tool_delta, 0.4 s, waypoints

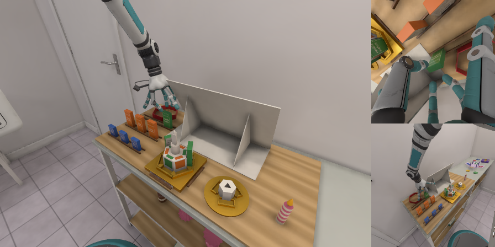R -100 366 699, 22 96 -17, 60 0 80, 44, tips 0 -30 146, 110 -36 131, 17 24 146, -18 24 146, -111 -36 131. Base. Camera 497, -1 55 83, 100 2 0

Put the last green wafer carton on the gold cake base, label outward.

R501500539500500500488t500508500i502499498m496494500r504494500l498499497
